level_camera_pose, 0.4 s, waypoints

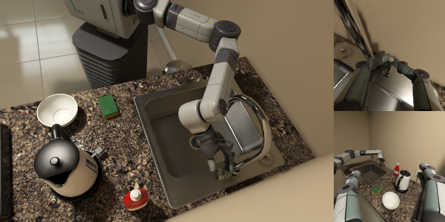R -480 351 560, 84 7 -54, -52 -18 -83, 126, tips 0 -75 146, 12 74 147, -12 74 147. L 282 672 163, 59 59 -56, -69 0 -73, 3, tips 0 14 145, 12 -4 145, -12 -8 146. Camera 815, 10 87 49, 99 -11 0
R380588390584507446448482417126t500500500i500500500m500500500 L571668291559559444431500427003t500500500i500500500m500500500

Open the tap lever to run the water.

L570668292559557443431499427000t500479489i500513493m500518491
